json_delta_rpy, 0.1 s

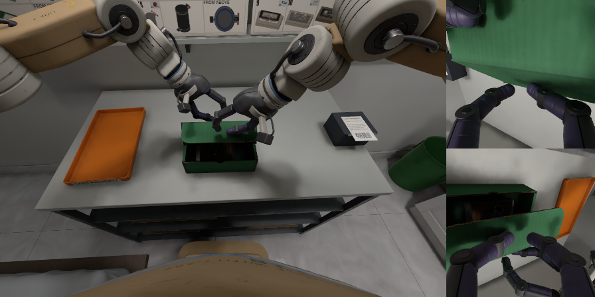R 391 -6 992, 20 53 -82, -13 85 52, 15, tips 0 -16 146, 0 15 147. L 476 16 952, 2 -54 -84, 1 84 -54, 14, tips 0 16 146, 0 -15 146. Base. Head 0 54. Camera 100 0 1312, 59 0 -81, 0 -100 0

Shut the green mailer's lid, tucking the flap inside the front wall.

{"right": {"position": {"x": -1.8, "y": 0.5, "z": -5.2}, "rotation": {"roll": 0.0, "pitch": -0.2, "yaw": 0.3}}, "left": {"position": {"x": -1.5, "y": 1.0, "z": -0.9}, "rotation": {"roll": 0.0, "pitch": 0.0, "yaw": 0.2}, "grip": 0.12}}
